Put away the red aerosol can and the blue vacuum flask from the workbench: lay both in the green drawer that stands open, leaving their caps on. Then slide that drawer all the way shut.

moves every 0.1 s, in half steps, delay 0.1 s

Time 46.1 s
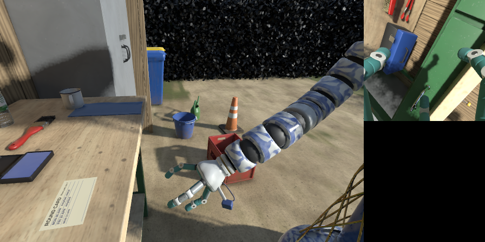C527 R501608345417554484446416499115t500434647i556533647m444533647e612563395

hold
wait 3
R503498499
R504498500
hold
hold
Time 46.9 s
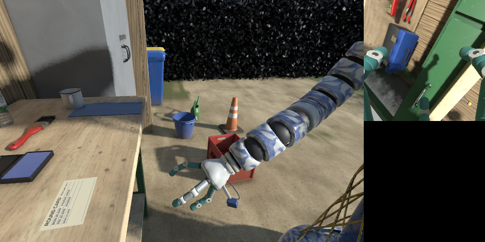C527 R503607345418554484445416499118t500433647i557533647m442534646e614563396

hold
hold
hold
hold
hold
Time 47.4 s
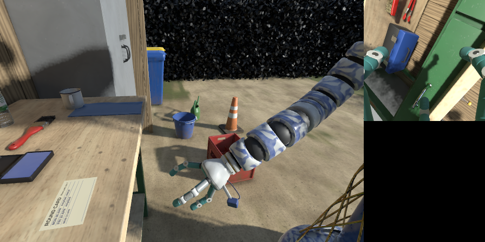C527 R503607345418554484445416499118t500433647i557533647m442534646e614563396

hold
hold
hold
hold
hold
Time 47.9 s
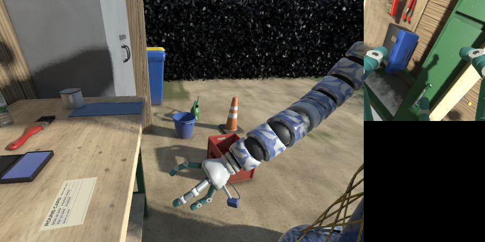C527 R503607345418554484445416499118t500433647i557533647m442534646e614563396

done
